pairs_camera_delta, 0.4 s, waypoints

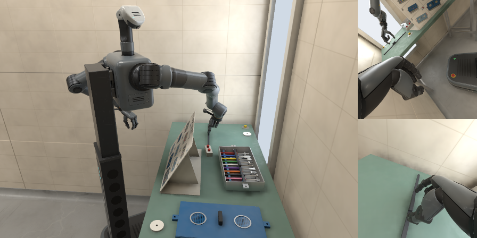R 212 70 1722, -28 87 41, 26 -35 90, 40, tips 17 8 124, 27 85 125, 6 44 75, -13 40 67. L -345 59 1806, 1 91 41, -94 -13 32, 19, tips 17 -29 123, 25 -65 124, 6 -64 124, -13 -40 67. Base. Camera 810, -1 -91 -40

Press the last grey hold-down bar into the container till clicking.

R: position x=+0 y=+0 z=+2 rotation rx=+0.4 ry=+0.1 rz=-0.2 grip=+1 thumb thumb_x=+0 thumb_y=+0 thumb_z=+0 index index_x=+0 index_y=+0 index_z=+0 middle middle_x=+0 middle_y=+0 middle_z=+0 ring ring_x=+0 ring_y=+0 ring_z=-1 | L: position x=+0 y=+0 z=+0 grip=+1 thumb thumb_x=+1 thumb_y=+0 thumb_z=+0 index index_x=+0 index_y=+0 index_z=+0 middle middle_x=+0 middle_y=+0 middle_z=+0 ring ring_x=+0 ring_y=+0 ring_z=+0 | base forward=+0 left=+0 turn_left=+0.0
